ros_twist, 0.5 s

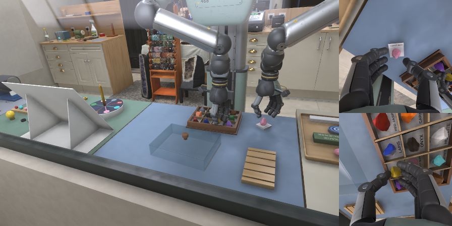R 355 59 848, 2 -2 -100, -98 18 -3, 20, tips 0 -19 146, 23 12 145, 0 20 147, -23 11 145. L 285 235 864, 0 -1 -100, 65 -76 1, 34, tips 0 26 145, 23 -25 146, 0 -26 147, -23 -25 146. Base. Camera 1168 245 1310, -80 -40 -45, -41 91 -9

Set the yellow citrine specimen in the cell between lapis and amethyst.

right_twist: {linear: {x: 0.000, y: 0.000, z: 0.000}, angular: {x: 0.00, y: 0.00, z: 0.00}}
right_gripper: {position: 0.022}
right_thumb: {thumb_x: 0.000, thumb_y: -0.017, thumb_z: 0.005}
right_index: {index_x: 0.000, index_y: 0.003, index_z: 0.000}
right_middle: {middle_x: 0.000, middle_y: 0.024, middle_z: 0.007}
right_ring: {ring_x: 0.000, ring_y: 0.003, ring_z: 0.000}
left_twist: {linear: {x: 0.006, y: -0.001, z: -0.048}, angular: {x: 0.00, y: 0.00, z: 0.00}}
left_gripper: {position: 0.035}
left_thumb: {thumb_x: 0.000, thumb_y: 0.000, thumb_z: 0.000}
left_index: {index_x: 0.000, index_y: 0.000, index_z: 0.000}
left_middle: {middle_x: 0.000, middle_y: 0.000, middle_z: 0.000}
left_ring: {ring_x: 0.000, ring_y: 0.000, ring_z: 0.000}
cmd_vel: {linear: {x: 0.000, y: 0.000}, angular: {z: 0.000}}
